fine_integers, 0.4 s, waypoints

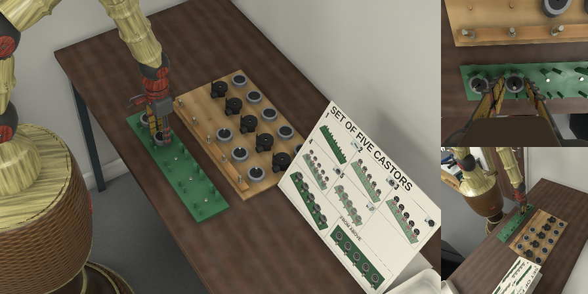R 430 193 38, 0 0 -100, 31 -95 0, 48. Base. Camera 314 -1071 1491, 14 62 -77, 97 -23 -1
43009,19322,3764,-31002,-4973,8,4761,0,0,0

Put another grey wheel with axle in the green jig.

42974,19311,3607,-30994,-4973,5,5778,21,-3,0
